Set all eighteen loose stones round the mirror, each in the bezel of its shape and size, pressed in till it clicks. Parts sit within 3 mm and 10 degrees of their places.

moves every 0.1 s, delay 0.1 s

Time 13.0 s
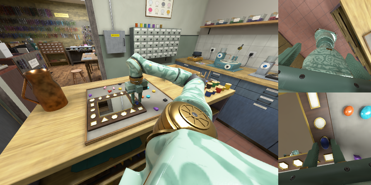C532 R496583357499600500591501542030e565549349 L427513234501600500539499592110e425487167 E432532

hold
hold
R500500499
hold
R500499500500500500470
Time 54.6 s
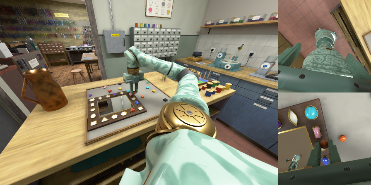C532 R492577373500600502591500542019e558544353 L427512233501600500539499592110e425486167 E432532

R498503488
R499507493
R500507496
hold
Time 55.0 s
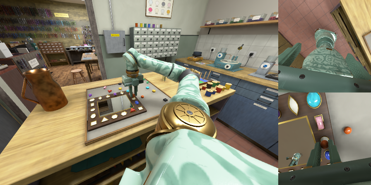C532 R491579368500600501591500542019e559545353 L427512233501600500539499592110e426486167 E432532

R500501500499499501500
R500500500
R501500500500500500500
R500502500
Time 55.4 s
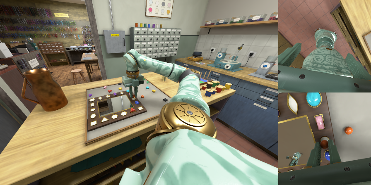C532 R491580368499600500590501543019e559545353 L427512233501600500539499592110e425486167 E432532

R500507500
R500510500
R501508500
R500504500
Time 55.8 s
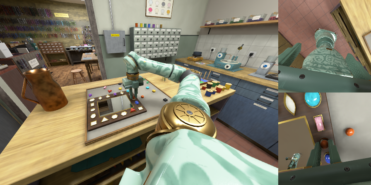C532 R491583369499600500591501542019e560545352 L427512233501600500539499592110e425486167 E432532

hold
hold
hold
R500499500500500500511
hold
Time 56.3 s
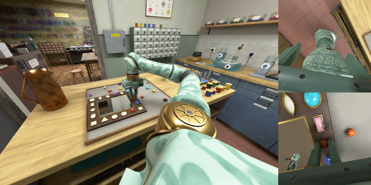C532 R491584369499600500591501543019e560545352 L427512233501600500539499592110e425486167 E432532

hold
R501500499
R501499499
R500498500
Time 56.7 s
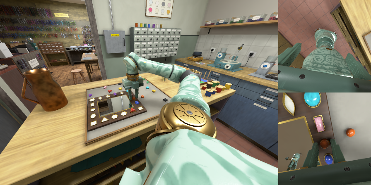C532 R491584369499600500590501543030e560545352 L427512233501600500539499592110e426486167 E432532

R500495500
R500491500
R500491499
R500495499
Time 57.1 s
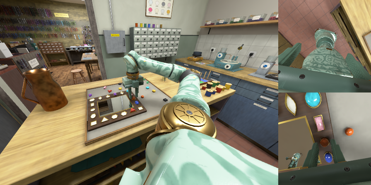C532 R491581369499600500590501543030e560545352 L427512233501600500539499592110e425486167 E432532

hold
hold
R500500500500500500470
hold
hold
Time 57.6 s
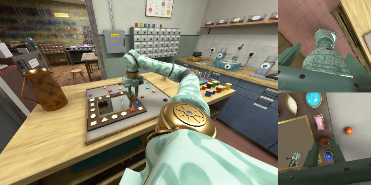C532 R491581368499600500590501543024e559545353 L427512233501600500539499592110e425486167 E432532

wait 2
R501500500
R501502500
R500509500
R500514500
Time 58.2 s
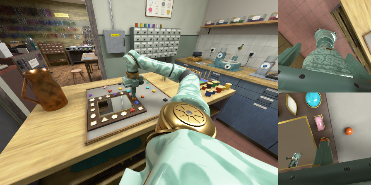C532 R491581369499600500590501543000e559545352 L427512233501600500539499592110e425486167 E432532

R500514500
hold
R500508500
R500503500
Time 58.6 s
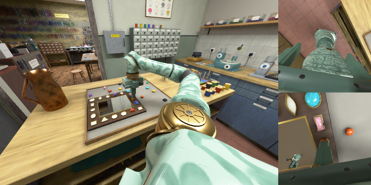C532 R491582369498600501591501542000e559545353 L427512234501600501539499592110e425486168 E432532

R500502500
hold
hold
hold
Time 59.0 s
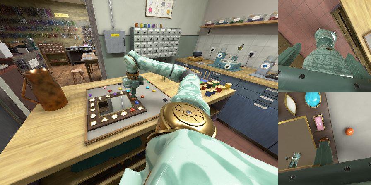C532 R491582369499600500591500542000e559545353 L427512233501600500539499592110e425486168 E432532

R503495505500500500540
R507489511
R513488521e504501499
R519491531e504501498
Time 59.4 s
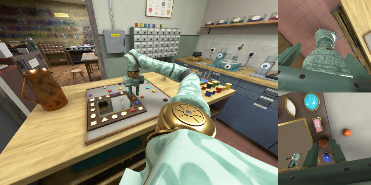C532 R493580371499600500591501542040e560544352 L427512233501600500539499592110e426486167 E432532

R525495540500501500500e505499497
R529499547e505499497
R531500550501501500500
R531500549501501500500
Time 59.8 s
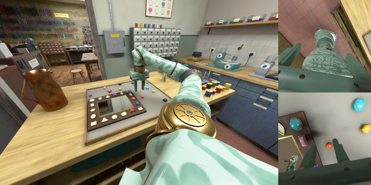C532 R502578387499600500591501542040e561545351 L427513234501600500539499592110e425487167 E432532

R528500543
R523501536501501499500
R516504526
R509508515
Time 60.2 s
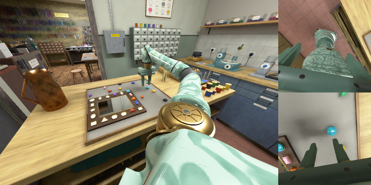C532 R514578405499600500591501540040e559543352 L427513234501600500539499592110e425486167 E432532

R505510508
R502510503
R501506501
hold
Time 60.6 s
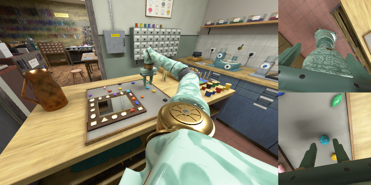C532 R516582409499600500592500540040e559543353 L427513234501600500539499592110e425486167 E432532

hold
hold
R500506500
R500512500
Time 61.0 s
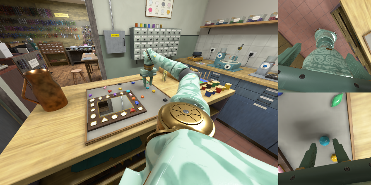C532 R516583409499600501592500540040e559544353 L427513234501600500539499592110e425486167 E432532

R500513499
R500509499
R500504500
R500501500
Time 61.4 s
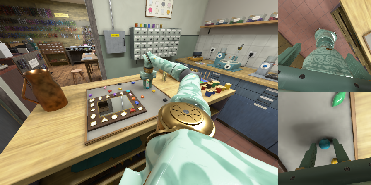C532 R516588409500600501592500540040e560544352 L427513234501600500539499592110e425486167 E432532

hold
hold
R500499499500500500460
hold
hold
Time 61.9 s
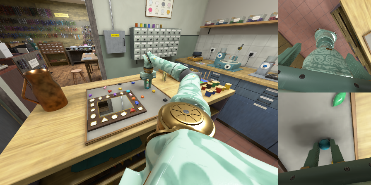C532 R516588409499600501592500540026e560544352 L427513234501600500539499592110e425486167 E432532

R501500500
hold
R500497500
R498493499
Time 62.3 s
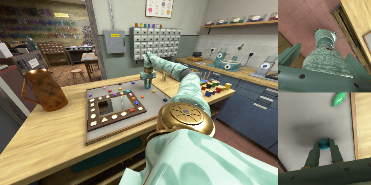C532 R516588409499600501592500540025e560544352 L427513234501600500539499592110e425486167 E432532

R494482496
R487473493
R474477487
R461487481
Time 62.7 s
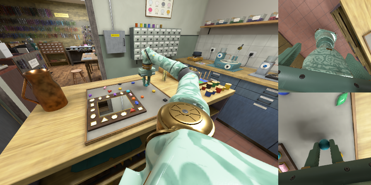C532 R512580407499600501592500540025e558543353 L427513234501600500539499592110e425486167 E432532

R450495475
R443499471
R440500469499499501500
R439500469
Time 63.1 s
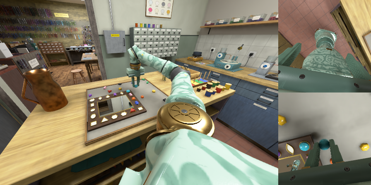C532 R491578397500600501592500540025e550543357 L427513234501600500539499592110e425486167 E432532

R439500469e461500510
R439500469500499500500e458499508
R439499469e454499505
R439500470e449499503
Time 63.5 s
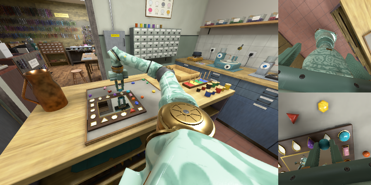C532 R465578384500600500591500542025e533544361 L426513234501600500539499592110e425486167 E432532

R439500470e447499499
R441499470500499501500
R447499473
R456500477
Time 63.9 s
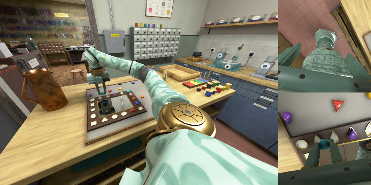C532 R440578372500600500591500542025e511543361 L427512233501600500539499592110e426486167 E432532

R470500484e473496492
R482500491e485495495
R492503496e493500498
R497508498
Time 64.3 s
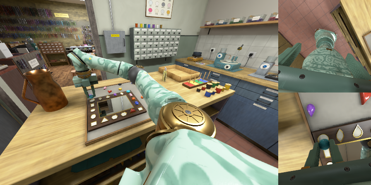C532 R428578366499600500591501542025e498541358 L426513234501600500539499592110e425486167 E432532

R499505500
hold
hold
hold
R501505500
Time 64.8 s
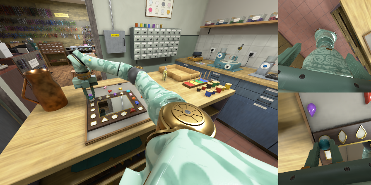C532 R428580366499600500591501542025e497543357 L427512234501600500539499592110e425486167 E432532

R501509500
R501509500
R500506500
hold
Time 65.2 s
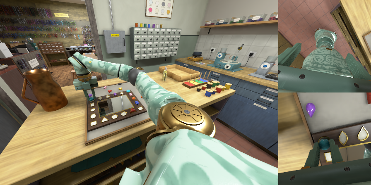C532 R428583366499600500591501543025e498544358 L427512233501600500539499592110e425486167 E432532

hold
hold
R501499500500500500512
hold
hold
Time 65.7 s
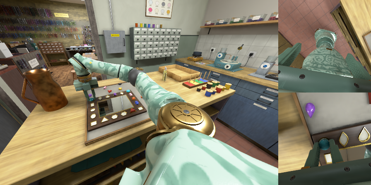C532 R428584366499600500591501542036e498545358 L427512233501600500539499592110e425486167 E432532

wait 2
R500498500
R500495500
R500491499
R501491499
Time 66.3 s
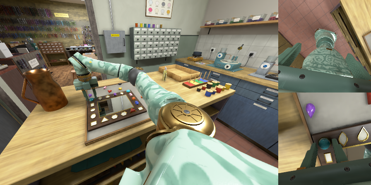C532 R428582366499600500591501542037e498544357 L427512233501600500539499592110e425486167 E432532

hold
R500498500
hold
hold
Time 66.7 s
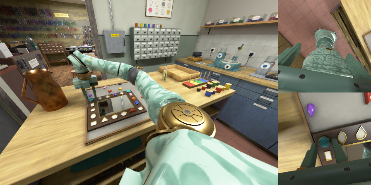C532 R428580366499600500591501542037e498543357 L427512233501600500539499592110e425486167 E432532

R501499499500499500464
hold
hold
R500500500
hold
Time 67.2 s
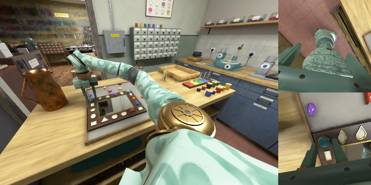C532 R428580366499600500590501543037e498543357 L427512233501600500539499592110e425486167 E432532

hold
hold
hold
hold
R500501499
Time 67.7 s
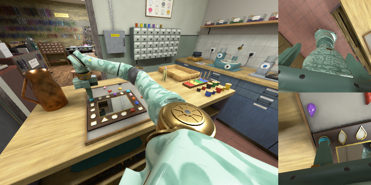C532 R428580366499600500590501543000e498543357 L427512233501600500539499592110e425486167 E432532

R500506499
R500512499
R500513500
R500514500
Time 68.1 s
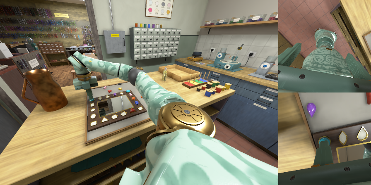C532 R427582366498600500590501543000e497544358 L427512234501600500539499592110e425486168 E432532

R500511500
R500505500
R500502500
hold
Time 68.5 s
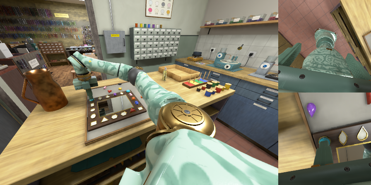C532 R427582366499600500590501543000e497544358 L427513233501600500539499592110e425486167 E432532

hold
R503495505500500500539
R507489511500499500500
R514488522500497500500
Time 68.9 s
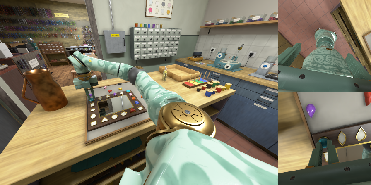C532 R428580367499600500590500543029e498543357 L427512233501600500539499592110e425486167 E432532

R521493532500495500500
R527496542500493500500
R529499547500492500500
R527499544501493500500
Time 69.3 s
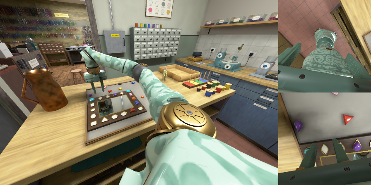C532 R437578382499600500586501551039e503540359 L427512233501600500539499592110e425486167 E432532

R523500537501494500500
R516503525500496500500
R510507515500497500500
R505510507
